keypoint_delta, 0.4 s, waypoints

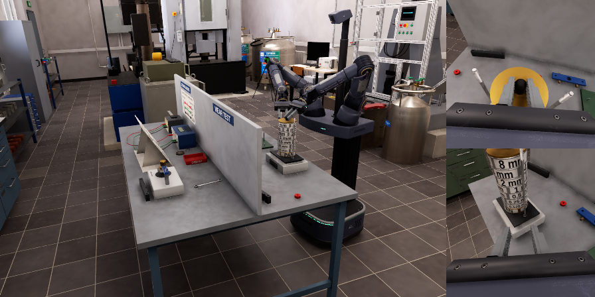R 372 598 2096, -12 57 -81, -99 0 15, 35. L 360 534 1865, -74 53 -41, -49 0 87, 20. Base. Camera 848, -1 36 93, 100 4 0

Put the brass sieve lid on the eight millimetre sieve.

R500500500 L500501499491500519511500484 B500500500
